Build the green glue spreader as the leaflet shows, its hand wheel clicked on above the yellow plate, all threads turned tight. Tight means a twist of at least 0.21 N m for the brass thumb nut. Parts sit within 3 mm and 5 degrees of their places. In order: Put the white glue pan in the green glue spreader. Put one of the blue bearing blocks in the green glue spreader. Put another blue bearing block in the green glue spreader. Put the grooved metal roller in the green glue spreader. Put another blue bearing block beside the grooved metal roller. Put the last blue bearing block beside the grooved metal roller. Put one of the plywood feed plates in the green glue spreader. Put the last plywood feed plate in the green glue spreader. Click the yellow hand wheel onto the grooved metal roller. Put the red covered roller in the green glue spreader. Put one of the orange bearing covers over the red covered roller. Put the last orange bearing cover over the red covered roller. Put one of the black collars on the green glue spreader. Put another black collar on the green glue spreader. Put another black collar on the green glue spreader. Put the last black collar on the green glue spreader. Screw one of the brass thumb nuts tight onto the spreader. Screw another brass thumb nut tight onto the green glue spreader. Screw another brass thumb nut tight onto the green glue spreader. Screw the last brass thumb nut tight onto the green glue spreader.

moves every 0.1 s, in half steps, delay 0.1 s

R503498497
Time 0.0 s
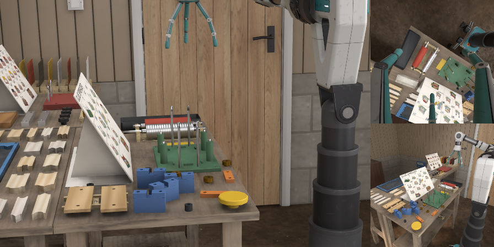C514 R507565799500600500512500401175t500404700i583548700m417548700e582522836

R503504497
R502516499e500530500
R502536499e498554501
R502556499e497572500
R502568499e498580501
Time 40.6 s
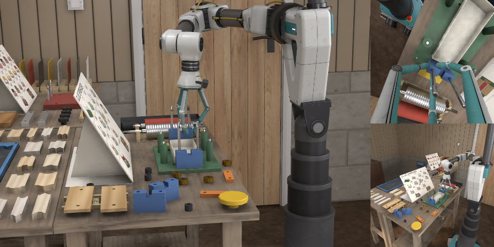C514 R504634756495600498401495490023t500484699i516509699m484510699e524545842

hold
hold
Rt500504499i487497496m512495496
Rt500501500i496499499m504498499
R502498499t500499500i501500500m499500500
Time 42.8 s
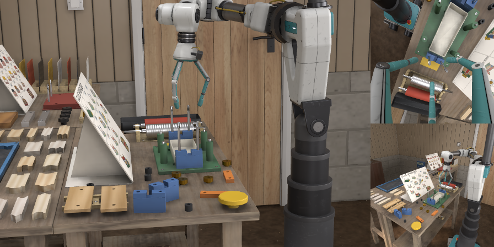C514 R500608759495600498400495506087t500450699i543525699m456525699e529535846

R471512573499584496500
R471534573499586496500
R471544573499588496500
R473548572500588497500
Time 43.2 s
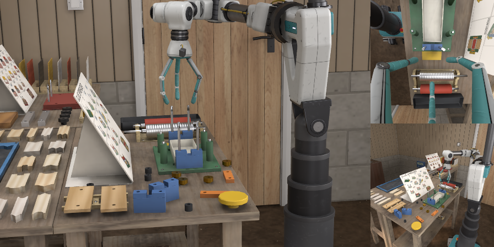C514 R496611771498600499413498550087t500450699i543525699m456525699e537539851

R473550572500588497500
R473550572502586499500
R473550572500586497500e542512524
R471548570502584499500
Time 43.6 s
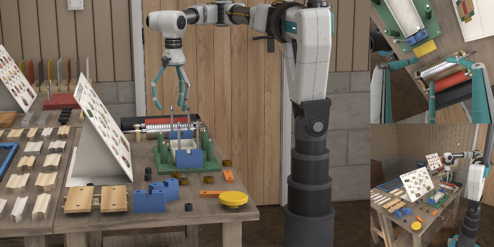C514 R491619783499600500445500584087t500450699i543525699m456525699e543542855

R473546566500580500500
R477540555502570499500
R483534544500556500500
R488528529502538499500
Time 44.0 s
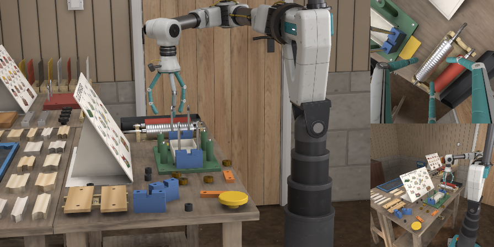C514 R487626792500600500482500598087t500450699i543525699m456525699e547543857

R493524519500522500500
R497516508501510502500
hold
R502502499501502502500
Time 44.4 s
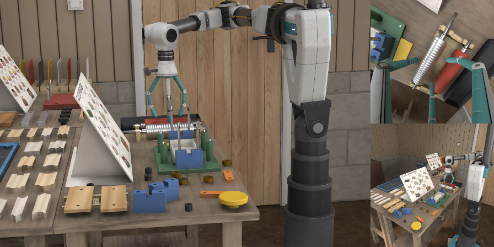C514 R486630795500600500492500600087t500450699i543525699m456525699e548544857

hold
hold
hold
R504512499
R506528500
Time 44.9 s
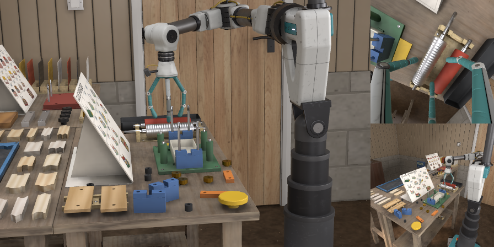C514 R486630795500600500492500600087t500450699i543525699m456525699e548544857

R506542500
R506548500
R504548499
R504544499
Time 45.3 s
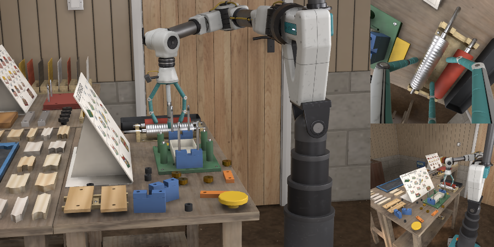C514 R487637795500600500492500600087t500450699i543525699m456525699e547546857

R503530497
R502516499
hold
Rt500503500i497499500m503499500
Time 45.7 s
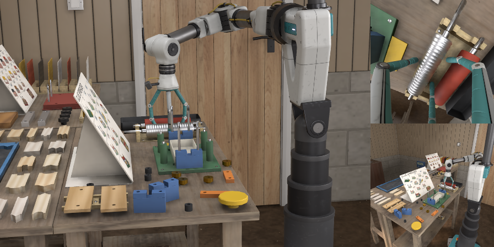C514 R487641795500600500492500600087t500450699i543525699m456525699e547547857

Rt500509500i493496500m508496500
Rt500512500i490494500m511494500
Rt500512500i490494500m510494500
R503498497500502500500t500499500i490494500m510494500
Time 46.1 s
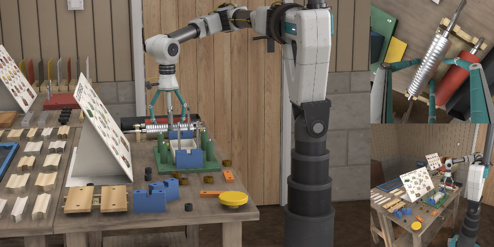C514 R487641795500600500492500600065t500458699i532519699m468519699e547547857

R503498500t500503500i497498500m503499500
Rt500511498i490494497m511493497
Rt500523495i480488493m521487493
R502496499500500500500t500527494i475485491m526484491
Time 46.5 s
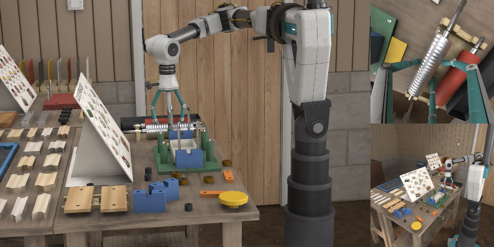C514 R487641795500600500493500600052t500459699i523516697m477517697e547547857

Rt500527494i483486494m517485494
Rt500533492i487483495m512482495
Rt500531493i491482496m507481496
Ri492480496m506480496
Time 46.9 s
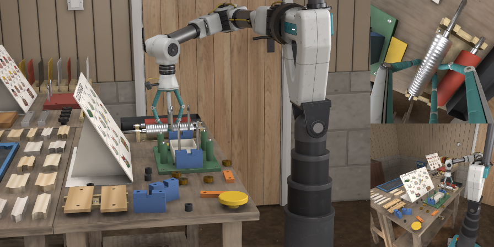C514 R487641795500600500493500600042t500459699i515515696m486516696e547547857

hold
Ri493479495m505479496
Ri494479495
Ri495479495m504478496
hold
Ri496478496m502478496
Ri497478496m501478496
hold
Ri499477496m500477497
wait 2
R503472497
R503444497
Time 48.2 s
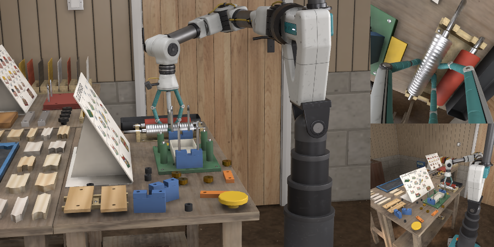C514 R487641795500600500493500600043t500458699i516514697m485514697e547547857

R502406496
R500372494498502501500
R504350483498510501500e508470503
R508350469500520500500e496466498
